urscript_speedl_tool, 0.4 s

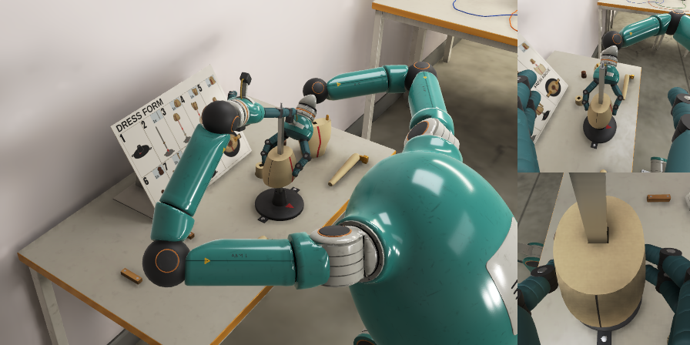R 57 1060 1434, -42 61 -67, -84 0 54, 75, tips 0 -48 145, 12 43 146, -12 45 147. L 4 785 1296, 35 39 85, 92 1 -38, 126, tips 0 75 145, 12 -74 147, -12 -74 147. Base. Camera 1915, 0 60 80, 100 0 0

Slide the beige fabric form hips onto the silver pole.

speedl(in_tool([0.004, 0.000, -0.022, -0.01, 0.01, 0.00]), a=5) # right
rq_move(95) # right
set_thumb([0.000, -0.072, 0.009]) # right
set_index([0.000, 0.061, 0.007]) # right
set_middle([0.000, 0.059, 0.005]) # right
speedl(in_tool([0.000, 0.000, 0.000, 0.00, 0.00, 0.00]), a=5) # left
rq_move(0) # left
set_thumb([0.000, 0.000, 0.000]) # left
set_index([0.000, 0.000, 0.000]) # left
set_middle([0.000, 0.000, 0.000]) # left
set_base([0.000, 0.000, 0.000])
